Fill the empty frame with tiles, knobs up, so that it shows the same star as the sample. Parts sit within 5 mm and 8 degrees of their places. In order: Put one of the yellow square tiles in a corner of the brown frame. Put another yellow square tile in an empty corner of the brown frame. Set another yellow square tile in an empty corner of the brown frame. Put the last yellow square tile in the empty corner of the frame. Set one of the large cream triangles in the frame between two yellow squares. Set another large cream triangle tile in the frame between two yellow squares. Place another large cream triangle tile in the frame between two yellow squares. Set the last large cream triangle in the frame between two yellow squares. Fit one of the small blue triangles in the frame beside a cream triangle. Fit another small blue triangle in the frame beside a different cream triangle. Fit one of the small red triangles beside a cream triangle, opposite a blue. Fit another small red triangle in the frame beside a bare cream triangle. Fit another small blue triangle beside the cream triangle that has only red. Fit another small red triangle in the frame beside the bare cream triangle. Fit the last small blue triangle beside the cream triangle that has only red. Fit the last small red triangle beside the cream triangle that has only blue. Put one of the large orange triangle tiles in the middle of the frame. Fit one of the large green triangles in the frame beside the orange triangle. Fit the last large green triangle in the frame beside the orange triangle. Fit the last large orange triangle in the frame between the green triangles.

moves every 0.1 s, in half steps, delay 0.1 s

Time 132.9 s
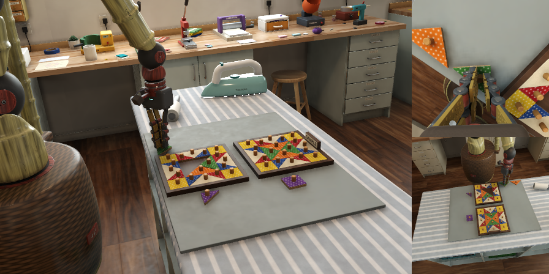C525 R456639550500600500582500442009e413483510

R500458496
R505452489
R510458479
R521470459500498500500
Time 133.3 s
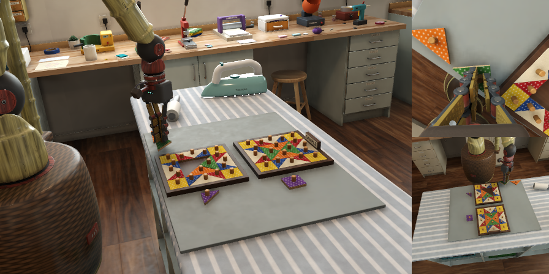C525 R457632549500600500582500442009e410479506

R531482440
R539490425500496500500
R546494418498496498500
R548498414498496498500
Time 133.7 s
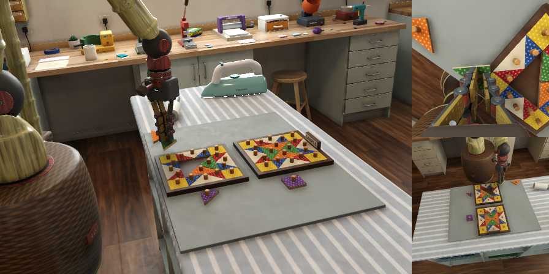C525 R464628537499600501583501444009e410477499

R546500414498496498500
R543502422498496498500
R536504433498496498500
R526506451
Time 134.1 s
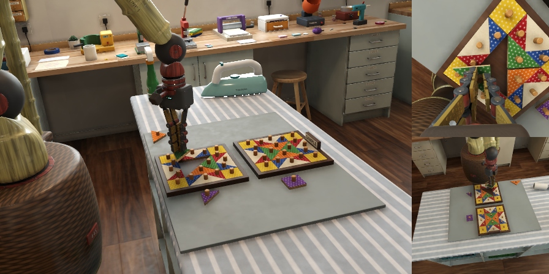C525 R475629519499600501584501446009e415477492

R516506468
R506502485
hold
hold
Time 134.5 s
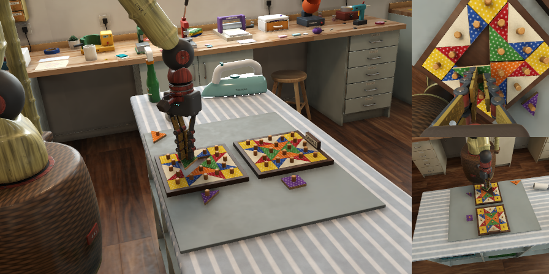C525 R479630512500600500585500447009e418478490

R498508498500502500500
R498520498500504500500
R498524498
R498520500
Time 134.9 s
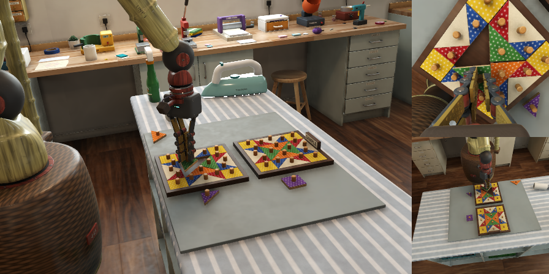C525 R479633512500600500584500446009e419479491

R498514498
R498508498
R496502498
R494498497500500500514
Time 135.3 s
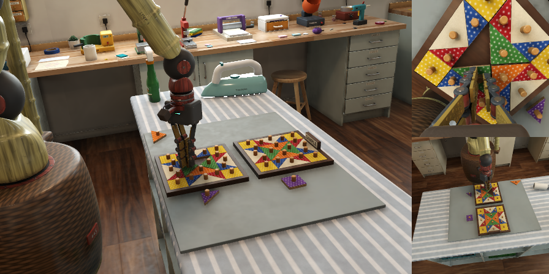C525 R479637512500600500584500446009e422481492

hold
R498498498
hold
hold
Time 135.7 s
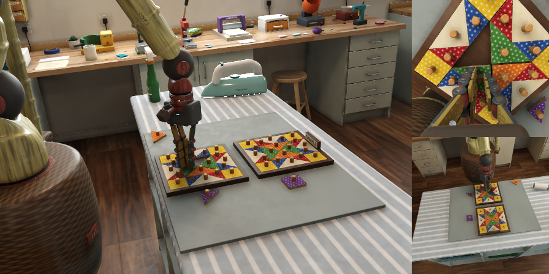C525 R479637512500600500584500446015e422481492

hold
hold
hold
R498484498
R496472500
